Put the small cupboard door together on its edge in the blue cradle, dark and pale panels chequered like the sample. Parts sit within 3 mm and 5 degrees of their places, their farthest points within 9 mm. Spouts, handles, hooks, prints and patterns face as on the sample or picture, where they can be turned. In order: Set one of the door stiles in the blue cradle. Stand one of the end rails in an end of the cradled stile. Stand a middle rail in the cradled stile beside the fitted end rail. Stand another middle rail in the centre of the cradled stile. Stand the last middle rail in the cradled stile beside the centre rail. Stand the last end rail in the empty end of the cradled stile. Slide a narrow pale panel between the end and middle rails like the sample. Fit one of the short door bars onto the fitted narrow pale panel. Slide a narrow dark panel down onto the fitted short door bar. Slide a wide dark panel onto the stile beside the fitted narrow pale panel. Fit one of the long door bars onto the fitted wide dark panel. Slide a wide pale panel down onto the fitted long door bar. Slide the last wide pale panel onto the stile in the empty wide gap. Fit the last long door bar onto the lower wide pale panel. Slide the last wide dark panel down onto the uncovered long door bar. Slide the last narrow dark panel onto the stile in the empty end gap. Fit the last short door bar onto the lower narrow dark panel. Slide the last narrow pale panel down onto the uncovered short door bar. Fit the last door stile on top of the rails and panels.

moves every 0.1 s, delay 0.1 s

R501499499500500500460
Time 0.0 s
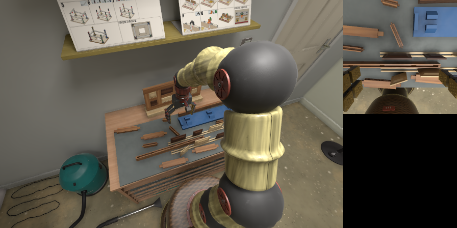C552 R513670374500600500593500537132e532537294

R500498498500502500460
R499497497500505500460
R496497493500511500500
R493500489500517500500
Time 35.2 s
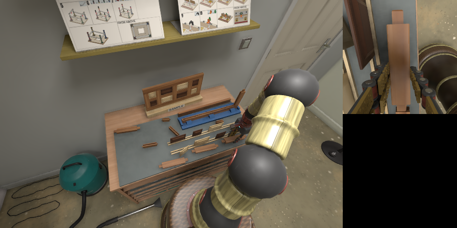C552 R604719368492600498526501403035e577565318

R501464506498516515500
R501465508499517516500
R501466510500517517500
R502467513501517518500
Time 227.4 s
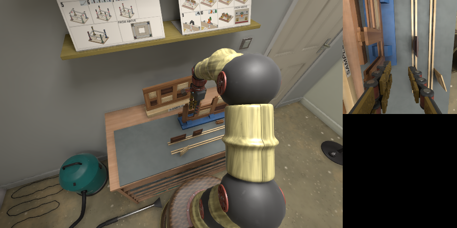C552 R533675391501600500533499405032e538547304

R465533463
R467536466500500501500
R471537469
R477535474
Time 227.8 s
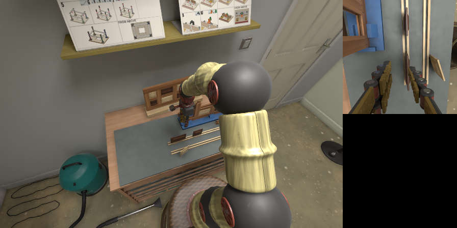C552 R519690376502600500533499405032e533548301

R483531481
R489524488
R495516492
R498508496
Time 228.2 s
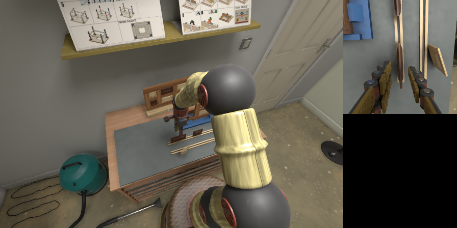C552 R512702369501600500533499405032e529552303

hold
hold
hold
hold
hold
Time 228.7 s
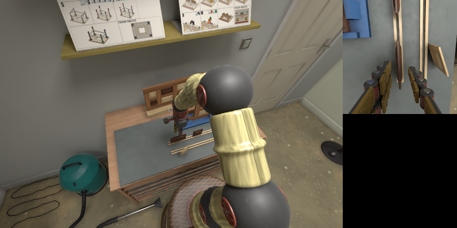C552 R512704368501600500533499405032e528553304

R502499500
hold
R502498500
R501498500
hold
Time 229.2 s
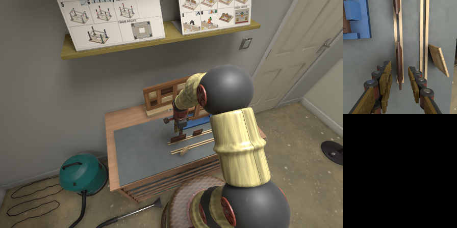C552 R512704369501600500533499405032e529553304

R501500499
R501503499
R501508499
R500515499
R500521499
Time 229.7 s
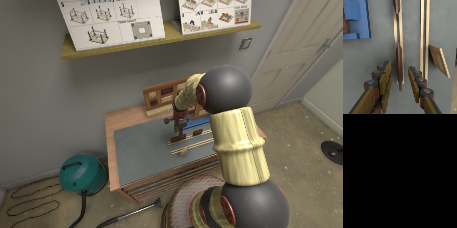C552 R512706369501600500533499405032e528554306

R500524499
R501523499
R501518499
R501511500
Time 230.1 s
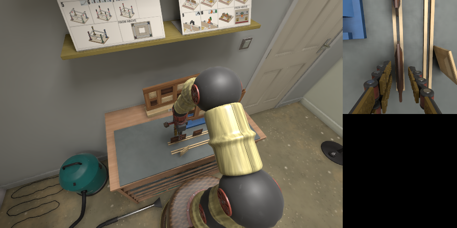C552 R512715368501600499533499405032e527559312

R501505499
hold
hold
hold
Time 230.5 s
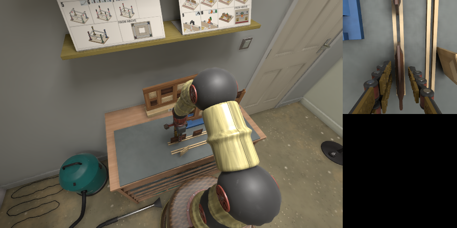C552 R512719368501600500532499405032e526561314

R501498499500500500476
hold
hold
hold
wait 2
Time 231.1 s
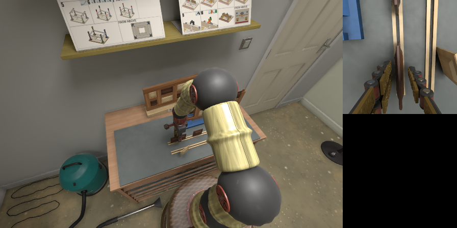C552 R512719368501600500532499405025e526561314

hold
hold
hold
hold
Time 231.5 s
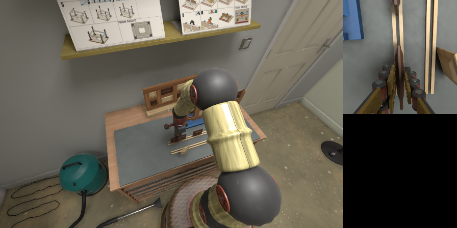C552 R512719368501600500532499405014e526561314

hold
R500498500
R500496500
R501490500
R503482501
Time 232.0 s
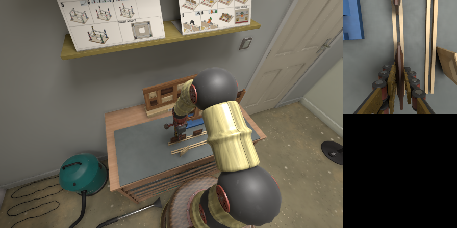C552 R512718369501600499532499405013e526561313

R506472504
R509463508
R515456514
R520452519
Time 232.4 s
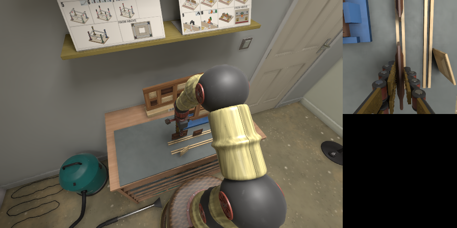C552 R515706371501600500533500405013e529556308

R526451526
R530451530
R534455534
R536458536
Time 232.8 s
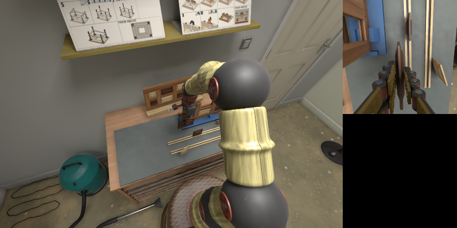C552 R525687382500600500533500405013e534549303

R537461538
R538463538
R539465539
R540467539
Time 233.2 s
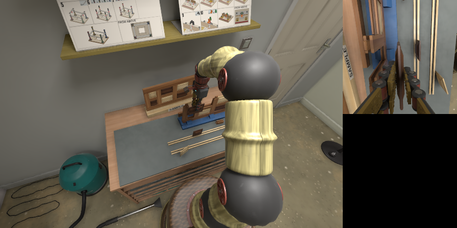C552 R540671398500600499533499406013e539548307

R538471538
R535477535
R529484529
R523489523
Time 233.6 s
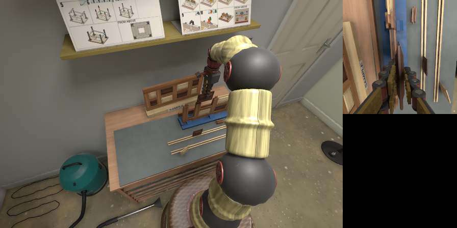C552 R555661414500600499533499405013e545551316

R515494514
R508497508
R503499502
hold
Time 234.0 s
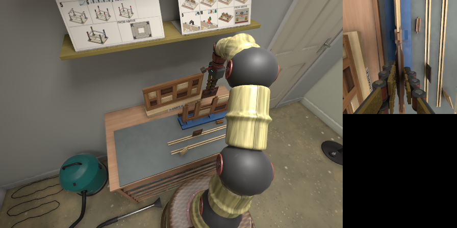C552 R561659420500600500533500406013e548554321

hold
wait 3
R498498498
Re498506501
R498497498
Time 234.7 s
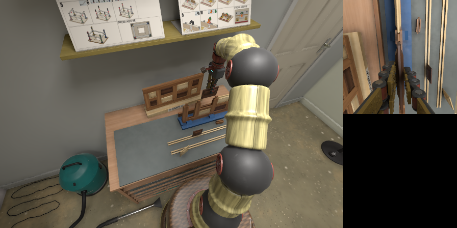C552 R561660420500600500533500406013e548554322

hold
hold
hold
R499500498499500500500
R499502498498500499500
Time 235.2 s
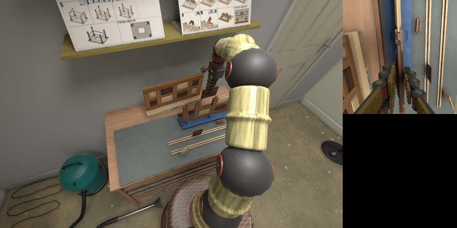C552 R561659420500600500533500406013e548554321

R499505498
R499506499
R500507499
R500507498
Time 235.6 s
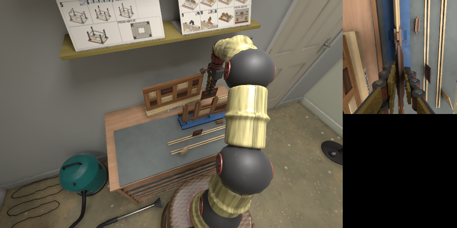C552 R561662420501600498533497406013e547555323

R500509498
R499510498
R499511499
R499510498
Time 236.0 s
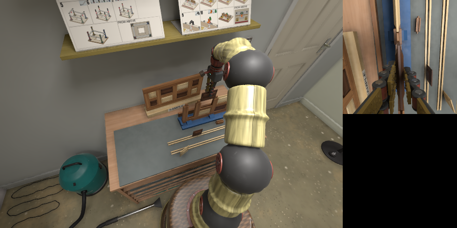C552 R561666420501600498533498406013e548557324

R499506498
hold
hold
R500502498
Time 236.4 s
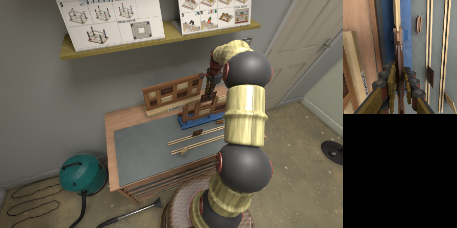C552 R561669420501600498533498406013e548558325

R500507499
R500514499
R499517499
R499520498
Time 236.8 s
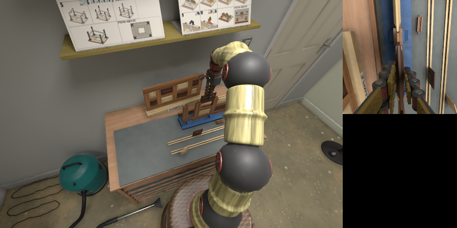C552 R561673420501600498533498406013e548559326

R499519498
R499515498
R500510499
R500506499
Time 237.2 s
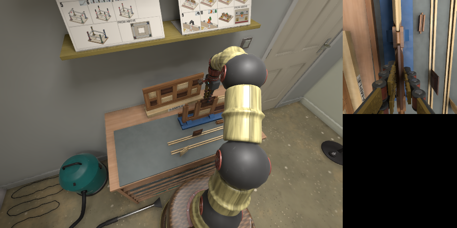C552 R561682420501600498533497406013e548562329

R500505498
R499505498
R499505498
hold
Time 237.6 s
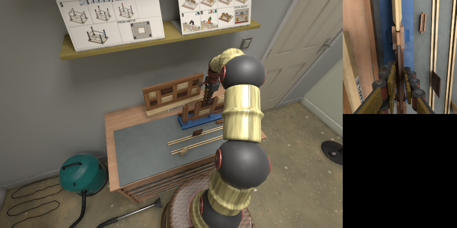C552 R561685420501600498533498406013e548563330

hold
R499501499500500500516
hold
R500501498
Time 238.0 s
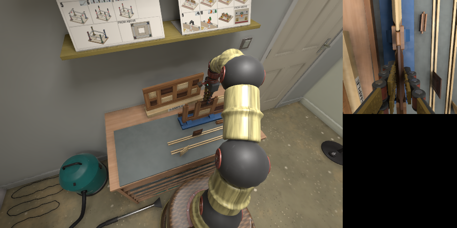C552 R561685420501600498533498406013e548563330

hold
hold
R499497498500500500500
hold
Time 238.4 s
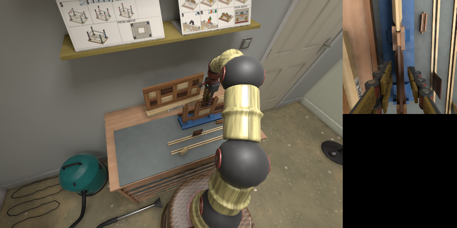C552 R561686420501600498533498406029e548564330

hold
R499495499
R499491499
R499481498
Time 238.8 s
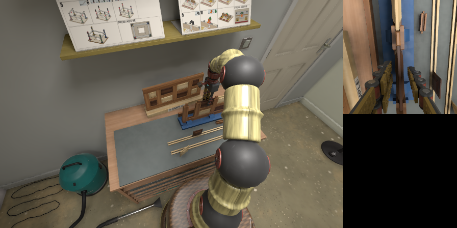C552 R561685420501600498533497406029e548564330

R499471496
R497464491
R494462483
R490468473
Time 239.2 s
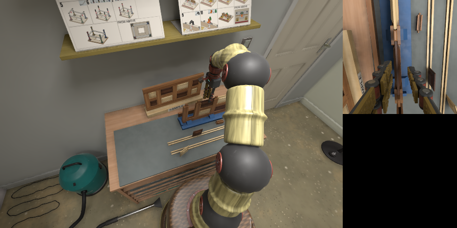C552 R560674417501600498533498406029e548559325

R486480464500500500500
R483498457
R482515453500500500500
R482531453500500501500
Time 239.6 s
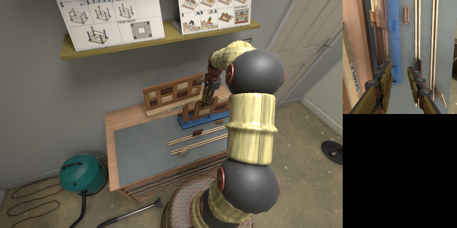C552 R553670401501600499533499406029e544549310

R482541456500500501500
R485547463
R488549469
R491546477501500501500
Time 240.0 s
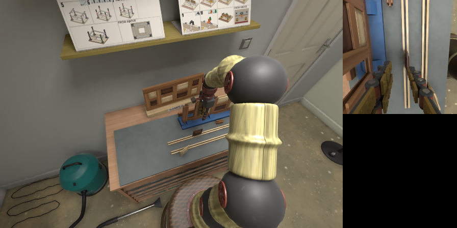C552 R547689385501600499533499405029e542551307

R494539484
R497529489
R498519493
R499510497
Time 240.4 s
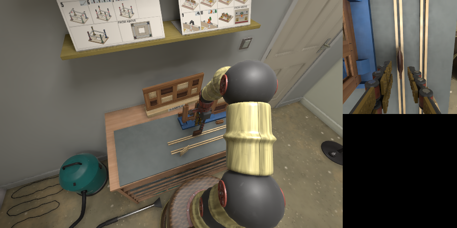C552 R546702380500600500533500405029e542554310

hold
R500500499
hold
hold
R500498499
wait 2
R501498499
hold
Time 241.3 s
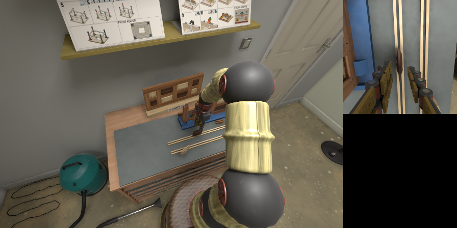C552 R545704380500600500533500405029e542555311

hold
hold
R500503499
R500508499
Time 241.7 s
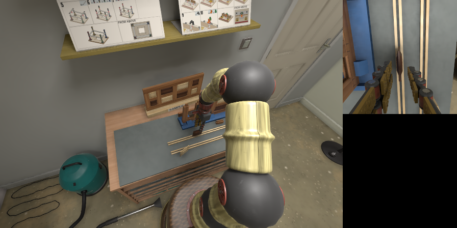C552 R546704380500600500533500405029e542555311

R500516499
R500520500
R500524499
R500522499
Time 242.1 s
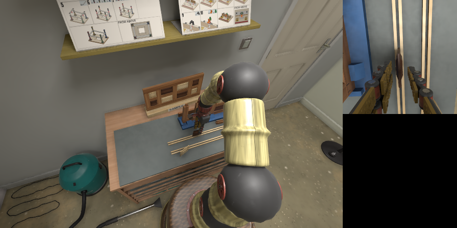C552 R546711380500600500533500405029e542559315

R500518498
R500511499
R499505499
hold
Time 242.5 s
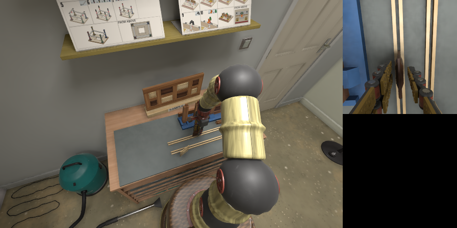C552 R546719380500600500533500405029e543563320

hold
hold
R500498499500500500478
hold
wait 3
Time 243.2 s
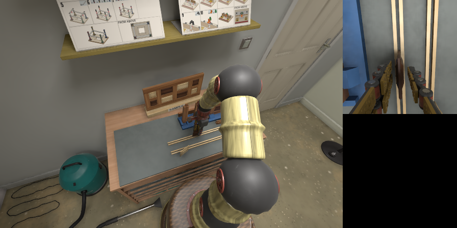C552 R546719380500600500533500405029e543564320

hold
hold
hold
hold
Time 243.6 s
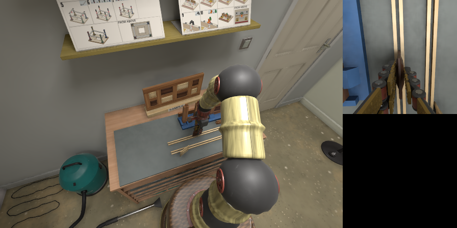C552 R546719380500600500533500405014e543564320

hold
hold
R500497499
R500493499
R500487500
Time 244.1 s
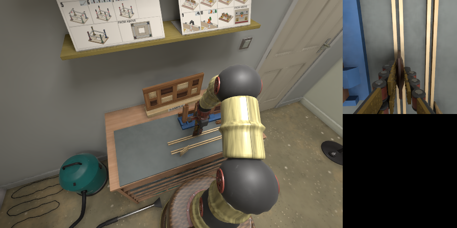C552 R546718380500600500533500405013e543563319

R498479503
R497470507
R495460512
R493452517
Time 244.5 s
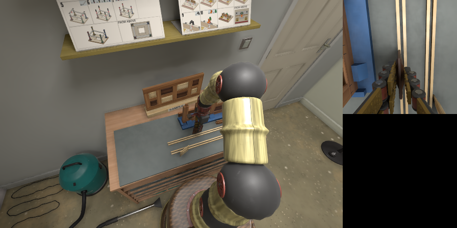C552 R545707383500600500532500405013e542558315

R491446522
R490443525
R490442527
R490443528
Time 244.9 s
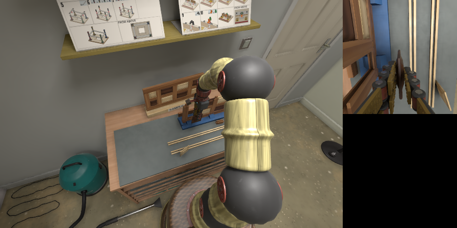C552 R541687392500600500533500405013e540552311

R490446529
R489452529
R490460526
R492469521
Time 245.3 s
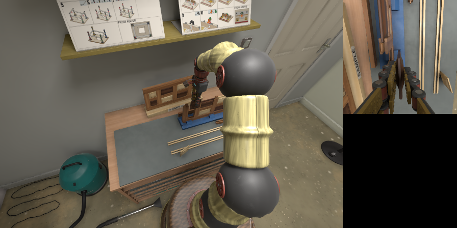C552 R537667404500600500533500406013e539549311

R494479515
R496488509
R498494504
R499497501
